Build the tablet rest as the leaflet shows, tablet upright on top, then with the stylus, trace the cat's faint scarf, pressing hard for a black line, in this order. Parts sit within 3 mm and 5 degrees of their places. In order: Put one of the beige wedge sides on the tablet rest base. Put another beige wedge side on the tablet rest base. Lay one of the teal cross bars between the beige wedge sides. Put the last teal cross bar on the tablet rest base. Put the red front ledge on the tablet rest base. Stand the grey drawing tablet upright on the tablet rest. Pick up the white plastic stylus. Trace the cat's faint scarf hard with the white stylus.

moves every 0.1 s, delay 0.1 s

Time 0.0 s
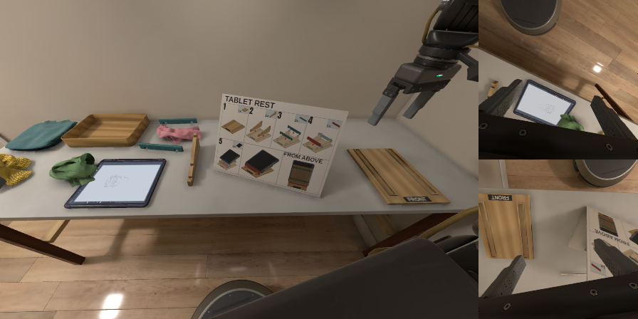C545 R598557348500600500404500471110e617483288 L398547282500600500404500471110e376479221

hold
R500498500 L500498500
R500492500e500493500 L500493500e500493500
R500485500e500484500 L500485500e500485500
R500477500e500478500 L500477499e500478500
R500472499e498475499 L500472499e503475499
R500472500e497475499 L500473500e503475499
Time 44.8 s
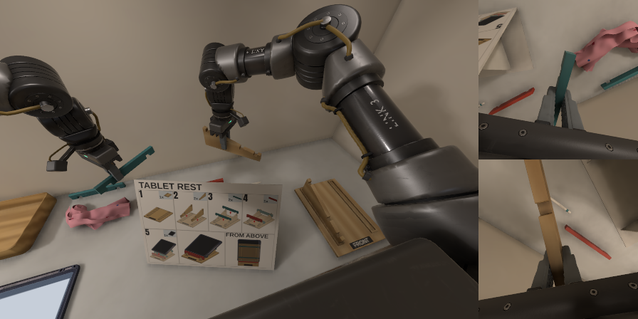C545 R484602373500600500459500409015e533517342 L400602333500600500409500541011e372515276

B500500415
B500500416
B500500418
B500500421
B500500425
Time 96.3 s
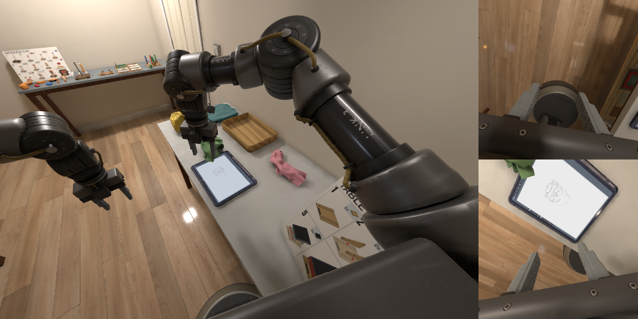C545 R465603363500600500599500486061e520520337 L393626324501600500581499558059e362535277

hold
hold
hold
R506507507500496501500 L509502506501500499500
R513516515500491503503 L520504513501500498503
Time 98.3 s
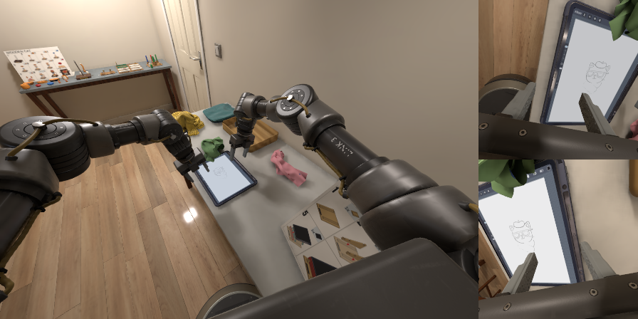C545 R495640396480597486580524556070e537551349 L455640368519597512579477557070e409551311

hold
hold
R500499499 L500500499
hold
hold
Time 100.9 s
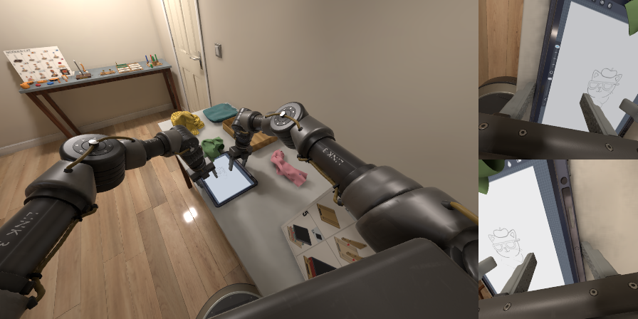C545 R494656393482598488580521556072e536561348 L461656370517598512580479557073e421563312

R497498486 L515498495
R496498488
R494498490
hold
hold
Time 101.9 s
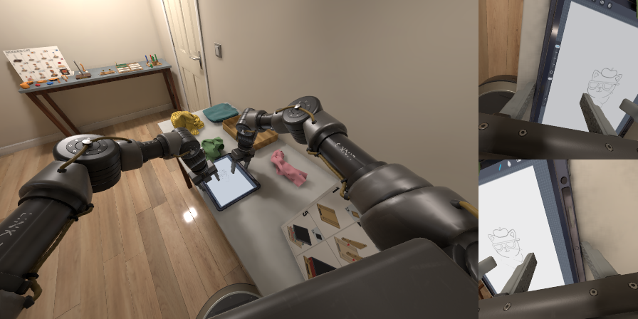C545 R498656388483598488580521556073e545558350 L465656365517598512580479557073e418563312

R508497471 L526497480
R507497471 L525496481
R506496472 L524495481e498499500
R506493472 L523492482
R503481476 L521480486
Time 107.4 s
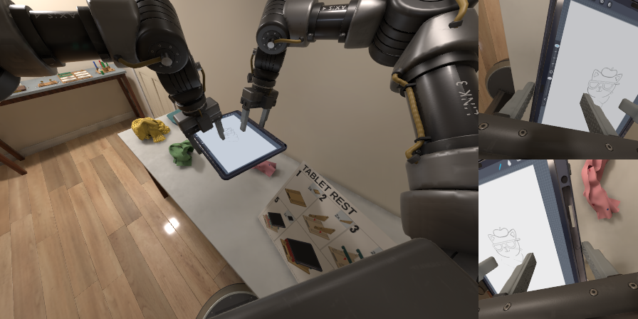C545 R509580372483598488580521556074e569506339 L476580349517598512580480557074e417508301

B492500454
L509496503 B491500449
R494497493 L510495503 B491500444
B490501438
B489501433
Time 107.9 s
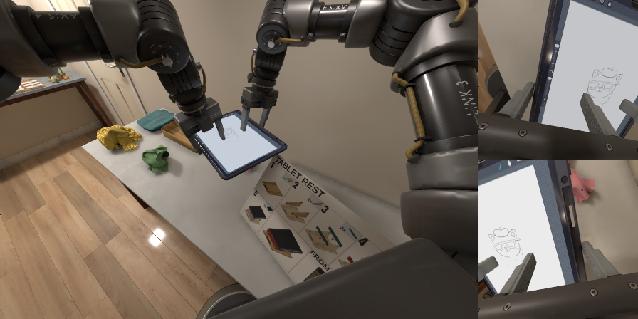C545 R509580372483598488580521556074e569506339 L476580349517598512580480557074e418508301

B488501428
R493496493 B487501425
R493496493 B487501422
B486501419
B486501416
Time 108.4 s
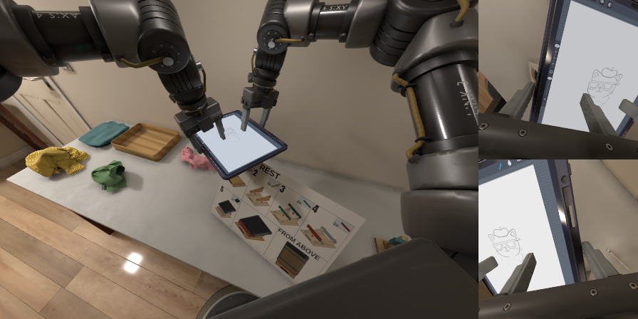C545 R509580372483598488580521556074e569506338 L476580349517598511580480557074e418508301

L508496503 B485501412
B486501412
B486501412
B485501411
B485501411
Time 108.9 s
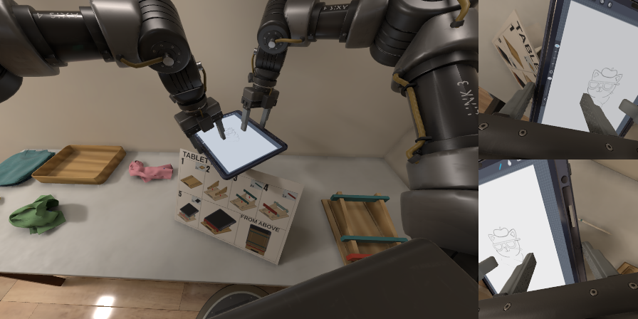C545 R509580372483598488580521556074e569506338 L476580350517598511580480557074e417508301

B485501411
B486501412
B486501414
B486501416
B486501419
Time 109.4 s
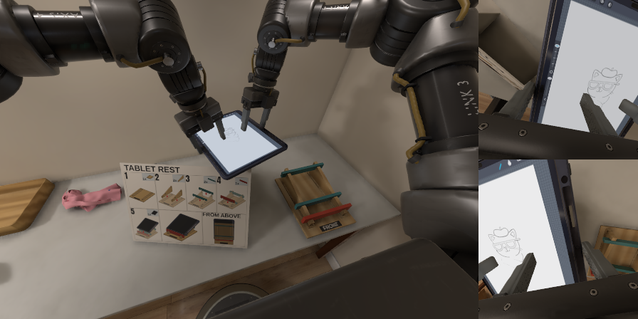C545 R509580372483598488580521556074e569506338 L476580350517598511580480557074e418508301

B487501421
B488501425
B488501431
B489501435
B490501440
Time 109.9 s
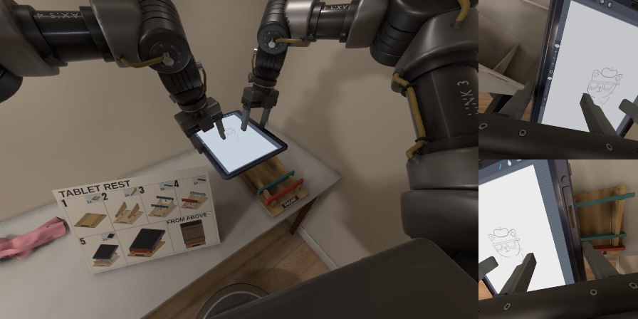C545 R509580372483598488580521556074e569506338 L476580350517598511580480557074e417508301

L507496502 B491501445
B491501451
R491497494 B493501457
L507496503 B494501464
R490497494 L506496503 B495501471
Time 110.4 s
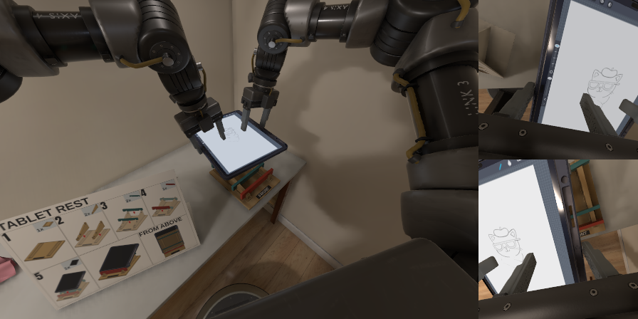C545 R509580372483598488580521556074e569506339 L476580349517598512580480557074e417508301

B496500477
B498500484
R490497494 L506496503 B499500490
hold
hold
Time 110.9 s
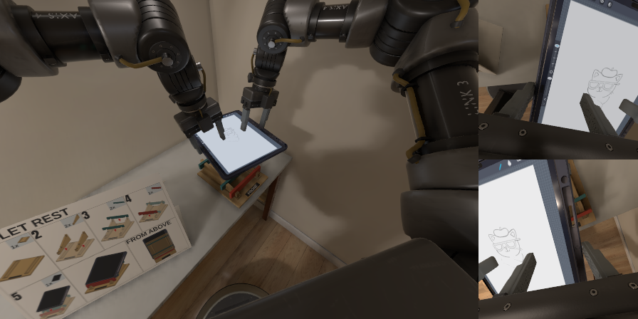C545 R509580372483598488580521556074e569506339 L476580349517598512580480557074e417508301

hold
hold
hold
R497508505501499501500 L498508504501499501500
R493518512503497502500 L495518509502497502500
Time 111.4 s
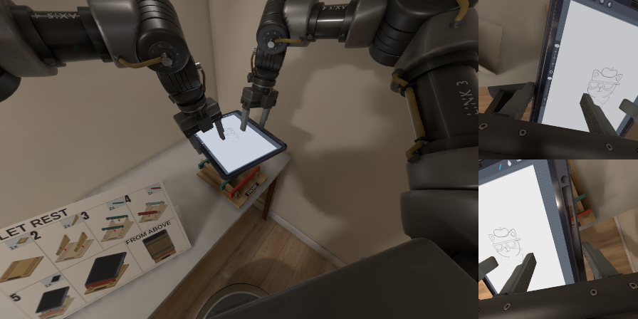C545 R509580372483598488580521556074e569506339 L476580349517598512580480557074e417508301

R488528519503495503500 L493528516504495502500
R485533525504494504500 L492533521505494502500
R485538528505494504500 L489538521505494504500
R485540529506494504500 L489539522506494504500
R485539528506494504500 L490539522506494504500
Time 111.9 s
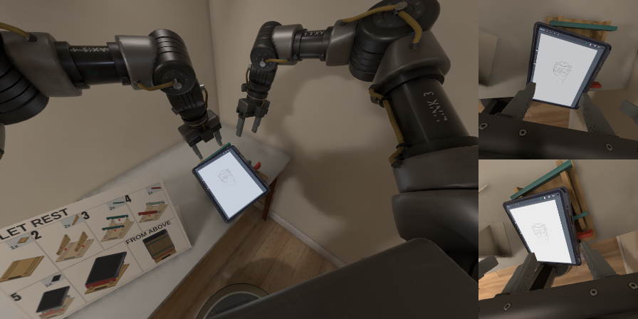C545 R503594382479597491575522563071e563515344 L472594357511598518576480562070e418516305

R485539528506494504500 L490539522505494504500
R485538527505494505500 L490538521505494505500
R486538527505495505500 L490537521505494505500
R487536525505495504500 L491536519505494504500
R488536523505495504500 L492535518504495504500
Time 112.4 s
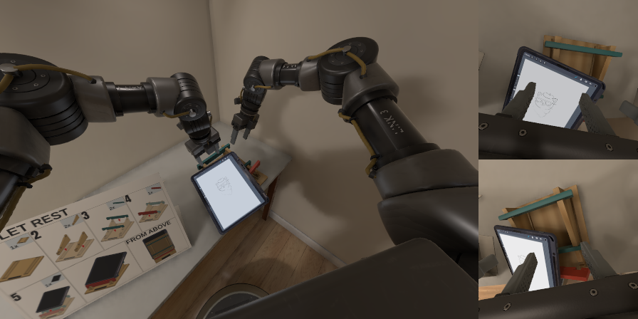C545 R496613395473596497566521572071e554530349 L467613368501596527571480568070e423529310

R489533520504496503500 L492532516504496503500
R490531517503497503500 L494530513503496503500e513521505
R494527511502498502500 L496527508e508517503
R497522505 L499521503501499501500
R500512502 L499512501
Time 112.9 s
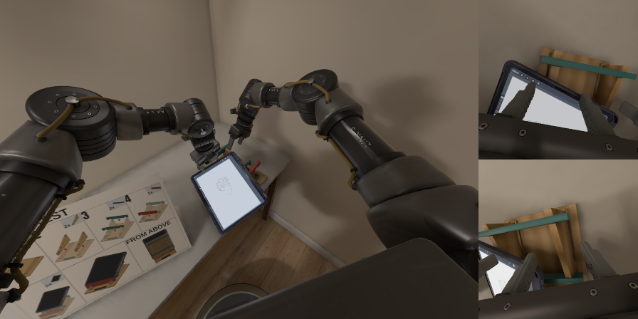C545 R490629404468595499560521577071e545544350 L464630375494595531567480572070e428540313

hold
hold
hold
hold
R500492500 L500492500
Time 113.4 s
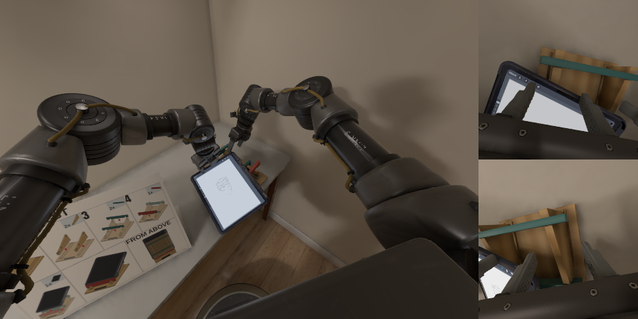C545 R490632405468595500560521577071e544547351 L464633376494595532567480572070e428542314

R500484500 L500484498500500500506
R500478500 L501481489501503499500
R501479497 L503487478501505498512
R502479492501501499500 L504496469502508496500
R505482484501503499497 L505506463502509496509
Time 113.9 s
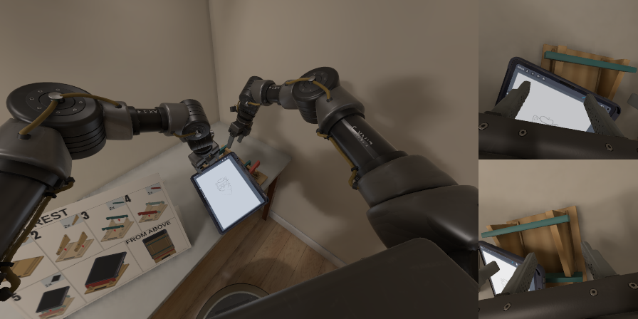C545 R490624405468595500560520577071e545542350 L464627370497594533570478568086e424537313

R509490474502505497500 L505511460502510495500e468501494
R512498465502506497500 L506512458502511495509e471503494
R513504460503507496500 L506512459502511495500e473505494
R512504460503507496497 L505512460501510495506
R512505460502507496500e521490497 L504510466501508496500
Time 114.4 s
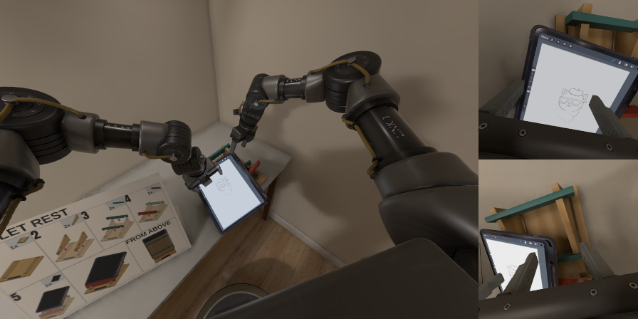C545 R495622390473596508568513572065e561534350 L467632350511592537579469554110e409538310

R512505461502507496500 L503507474501506497500
R513505460502507495500 L503504485500504498500
R513505460502507495497 L501502494
R513505461501507495500
R513505462501507496500
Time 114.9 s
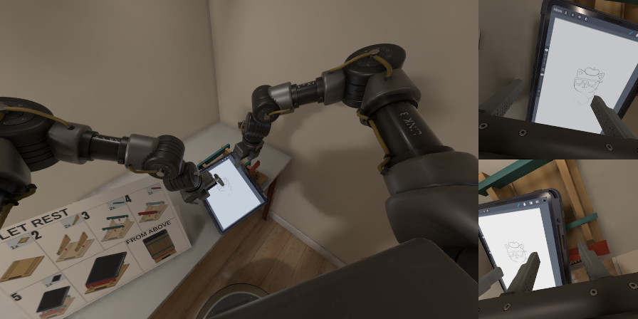C545 R502624370481597515577505563062e569531349 L469635341517592536581466547110e403541308

R511504468501506496500
R508503475501504497500
R504501485
R501500494500501499500
hold
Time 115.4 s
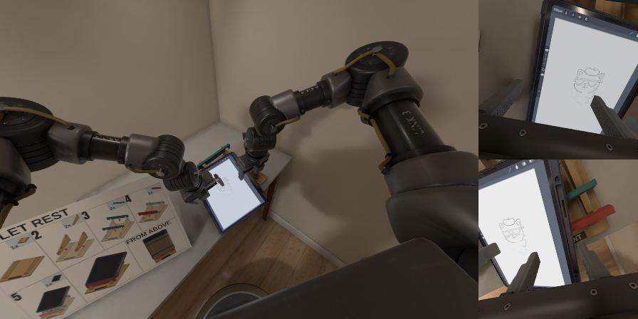C545 R506626358487597518582500557062e569530349 L469635341517592536581466547110e403541308

hold
hold
R500505501 L501505501
R500510502 L501510503501500500500
R500515503500500499500 L502515505501501499500
R500516504e493508502 L502517507
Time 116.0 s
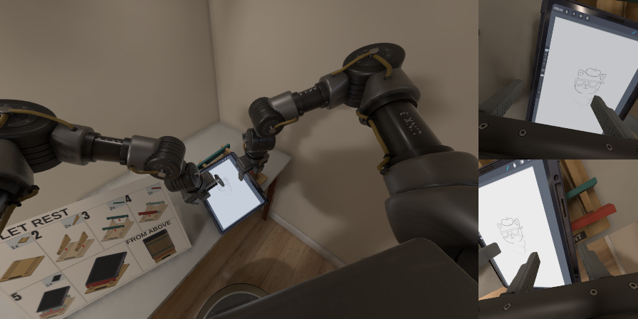C545 R506628358488598518582500557062e568531349 L469637342517592536581466547110e404543309

R500518504 L502518507
R500517504 L503516506
R499512502 L504510504
R497505499 L505503504
R495501497 L505498503
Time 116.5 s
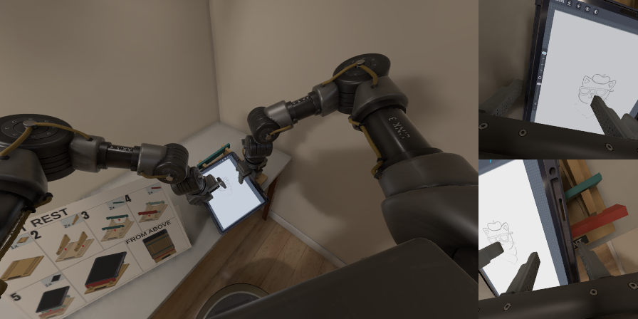C545 R506635360489598518582499557062e566535350 L470644345518591537581465546110e405550309

R494501496 L505497503
R493502496 L506497503
R492502495 L508497504
R491502495499499501497 L509496504
L509496504
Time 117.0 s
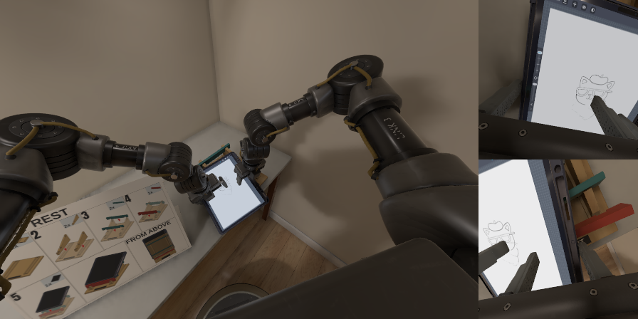C545 R505636359490598519583497556064e563536350 L471644346517592536582467547110e407549310

hold
R491501495498499503500
hold
R491501495498499503506
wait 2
R492500495497498504500 L509494504502500497500
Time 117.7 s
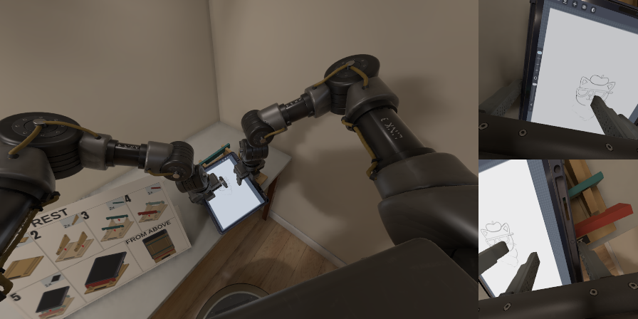C545 R505636359492598520583495555063e562536350 L471644346515592535582468548110e408549310

R492500496496498505500 L509493504501500498500
R493501497495498506500 L510492505500500499500
R493501497494499507500 L510491505498501500500
R493502497493499508500 L510490505497501501500
R493502498492498509500 L510490505496500502500
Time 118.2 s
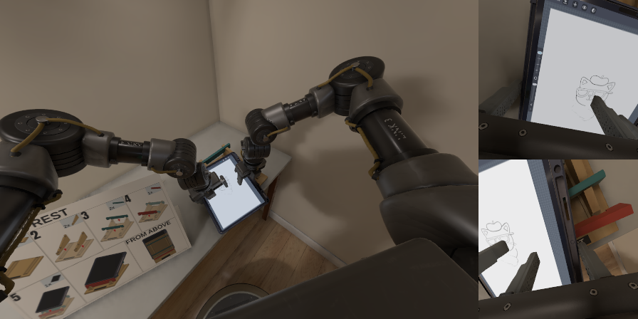C545 R506637360489598516583500556063e565537350 L471643346513594532583472549110e411548311

R494502498492498509500 L511490505496500503500
R494501498492499509500 L512489505496500503500
R493501497493499509500 L511489505496500502500
R492499497494498509500 L511489505497500501500
R492496497494498508500 L510488504498500501500
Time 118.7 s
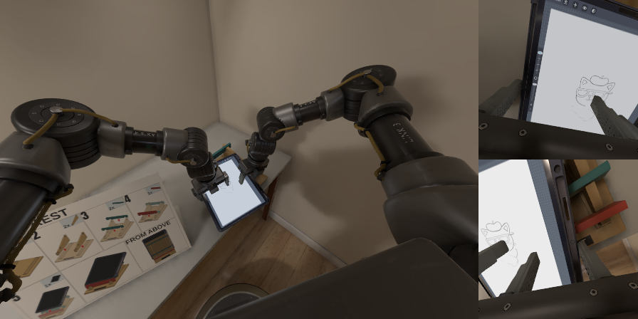C545 R507639361480598506583514554063e574541350 L472640347504598522585485551110e419544312

R492492497495498507500 L511486504498500500500
R492489496495498507500 L511484504498500500500e513488500
R492488496496499506500 L510484504499501499500e509486499
R491488496497499506500 L510485504500501499500e507489499
R490489496 L509487503
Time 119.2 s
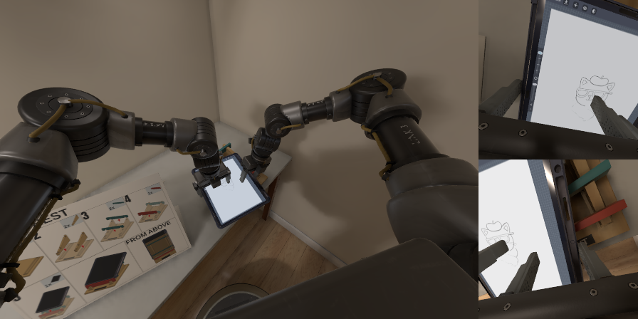C545 R507637361474597499582522553063e579542349 L473636348499599515585494552110e425539313

R490491495498498504500
hold
hold
hold
R488494506500496504500 L507494512503497497500
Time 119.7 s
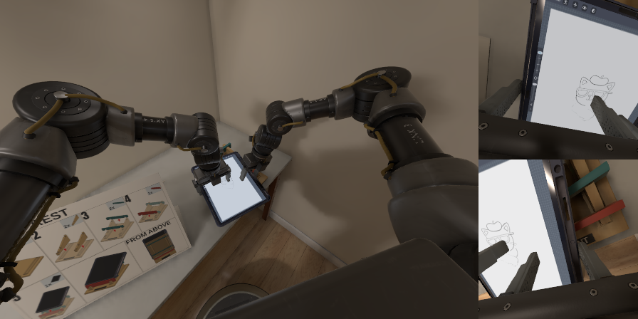C545 R507635361473596498582524553063e580541349 L473633348497599514586495551110e426537312

R484492519501493504500 L505492521504495498500
R479490533502490505500 L502490532505492498500
R477489540503489505500e475497504 L500490538505491499500
R475488544503488506500e470497504 L499489543506490499500
R475488544503488506500 L499488543507490499500
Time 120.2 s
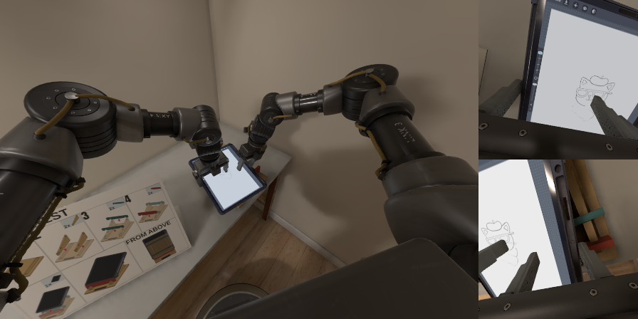C545 R503633377472596498575523562063e574540350 L470631359494598517580495560110e429538313

R476489542503488506500 L500489541507490499500
R476490540503489505500 L500490540506490499500
R476494537503489505500 L500494538506491500500
R478498531502490505500 L501498535506492500500
R482505518501492505500 L503505525505495499500
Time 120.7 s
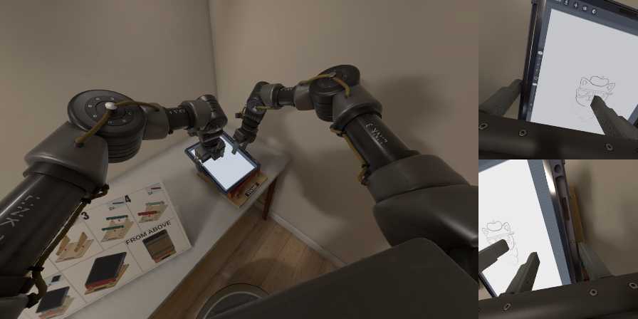C545 R495630399468595499563522575063e556541351 L466629377487597522569493572110e441541313

R487511504 L505509514
R489509495499497503500 L507507506
hold
hold
L507496504
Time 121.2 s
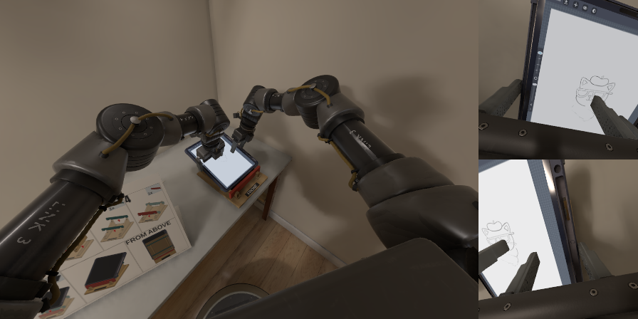C545 R494634404467595500560521577063e548546351 L465633381486596523567492574110e447547313

hold
R491498492
R491499491498497503500 L508498503503500498500
R491502490498496503500 L509500501503499498500
R491503489 L509502500
R491503490 L508501502502499498500
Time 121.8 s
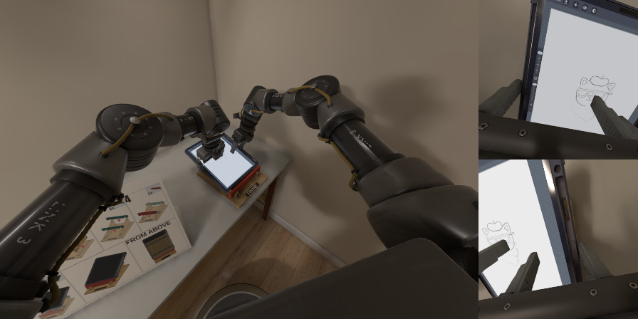C545 R494634404467594500559521578063e549547351 L465633381485596523566492575110e446547313

R491501492 L508500504
R491500492 L507499505
R491500492498497503500
L507498504
hold
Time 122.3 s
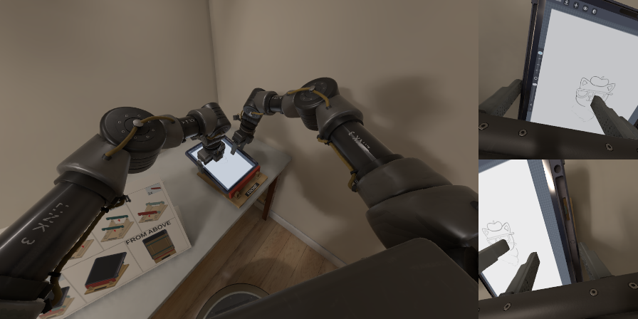C545 R494636404467595500559520578063e548548351 L465635380485596523565492576110e447548313

hold
R493499494498498502500 L505498503
R496500497499498501500 L503499501501500499500
R499500499499499501500 L501499500
R501500501500500500500 L499500499500500500500
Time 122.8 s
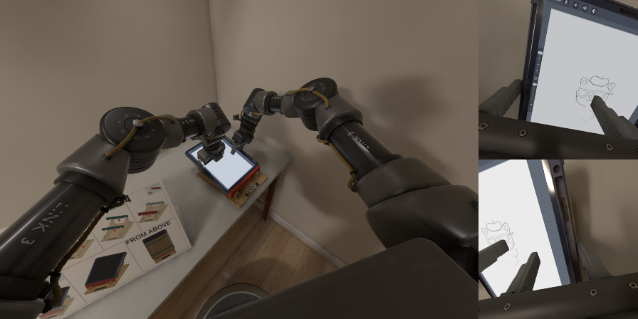C545 R494636404468595500559520579061e548548351 L465635380485596523565493576110e447548314

R504499503500500500510 L496499496
R506496505 L494497494
R506488504 L495487495
R507480501500500499496 L496476498500501500495
R521477496500501497500 L493468498500507500500
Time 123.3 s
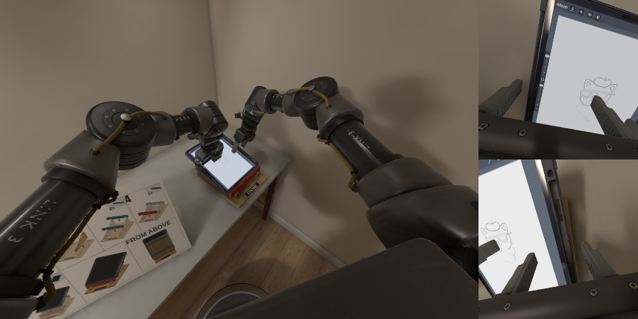C545 R496633406468595500558520579071e548547351 L463632378485596523565492575110e443546314

R539479491500501494500e530477499 L484468497499515500487
R551485489500501492500e539479498 L466480495498524500500
R555492487499501491500e539484497 L452494492498530500491
R558498488499501490500e537491497 L442504491498532501500
R559500487499501490500e537495496 L440506490498532501492
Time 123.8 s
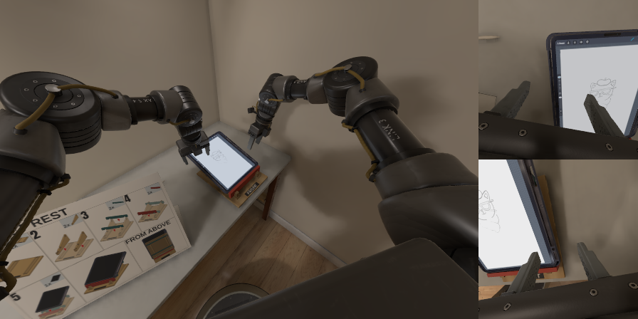C545 R517626402478598500562513577060e562537351 L449622376493596525587494548087e425534312

R558500487499500490500e535495494 L442508490498532501500
R560500487499500490500e534496493 L442507490498532501491
R556500488499500491500 L443507489498532501500e449505481
R550500489500501492500 L443509490499532501491e453512482
R538500491500500493500 L445514490499533501500e459517483
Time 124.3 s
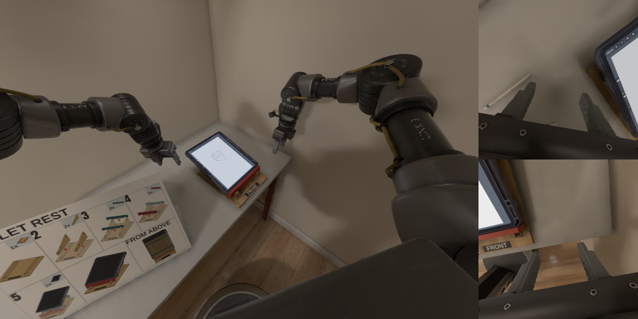C545 R545626396494600500564504577060e580535348 L420626371504597523600497495063e397531304

R526500494500500495500 L450518491499534502492e469518486
R514500497 L462527493500533502500e481523493
L477534496500530502497e491528499
L489535497500523502500e499526503
L497527499500516501500e502521504
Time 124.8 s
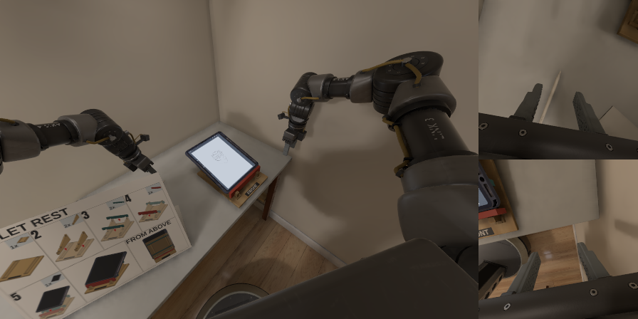C545 R555626394499600500564500577060e588533346 L401638367513598517583499444050e383542298

L500515500500509501500e501514503
L501505500e501505502
Le499502500
R500499500
hold
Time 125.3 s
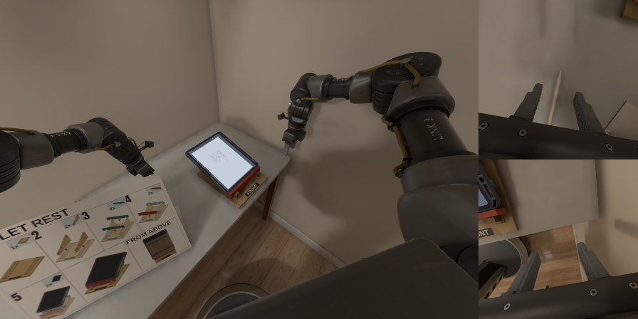C545 R555626394499600500564500577060e587533346 L401644367514598516576500435050e384548300

hold
hold
L500510499500500500490
L501520499500500500486
L501527499
R500500500 L500526500
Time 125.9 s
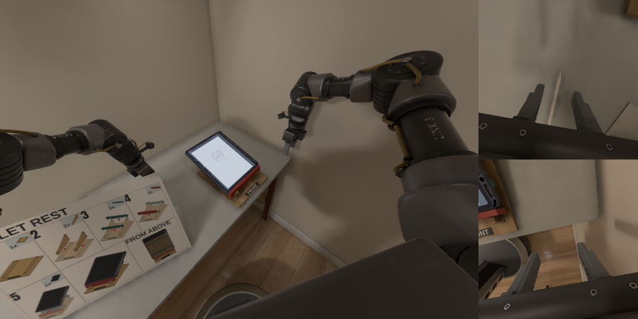C545 R555625394499600500564500577060e587533346 L401647367513598516576500435037e384551300

L499523499
L500517500
L500509500
hold
hold
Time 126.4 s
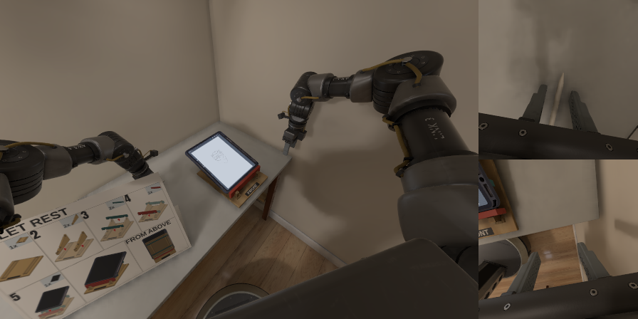C545 R555625394499600500564500577060e587533346 L401657367514598516576500435036e387558301

L500500500501500500464
hold
L500500500500500500500
hold
hold
